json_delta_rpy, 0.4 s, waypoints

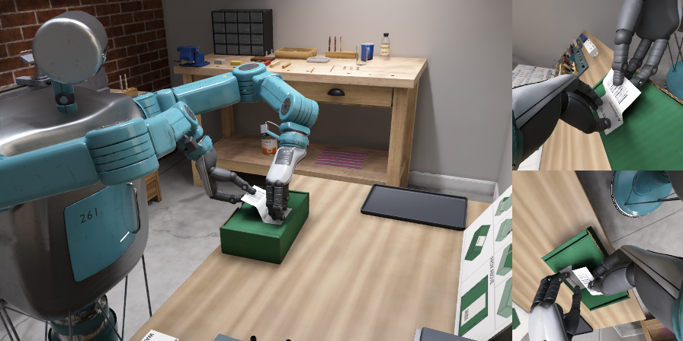R 427 174 110, 88 34 -33, -33 -7 -94, 0, tips 16 41 124, 21 53 125, 4 53 125. L 501 179 80, 2 0 -100, -9 100 0, 30, tips 15 -25 125, 20 -70 125, 4 -69 125. Base. Camera 860 -633 563, -42 82 -40, 90 44 -4

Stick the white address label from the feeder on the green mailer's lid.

{"right": {"position": {"x": 0.8, "y": 0.4, "z": -0.5}, "grip": 0.05, "thumb": {"thumb_x": -0.1, "thumb_y": -4.9, "thumb_z": 0.1}, "index": {"index_x": -0.4, "index_y": 5.6, "index_z": 0.0}, "middle": {"middle_x": 0.0, "middle_y": 4.9, "middle_z": 0.2}}, "left": {"position": {"x": 0.1, "y": 0.5, "z": -5.9}, "rotation": {"roll": -0.2, "pitch": 0.2, "yaw": -0.1}, "grip": 0.33, "thumb": {"thumb_x": 0.1, "thumb_y": 0.0, "thumb_z": -0.6}, "index": {"index_x": 1.0, "index_y": 0.0, "index_z": 1.0}, "middle": {"middle_x": 0.0, "middle_y": 0.4, "middle_z": -0.5}}, "base": {"forward": 0.1, "left": 0.0, "turn_left": 0.0}}
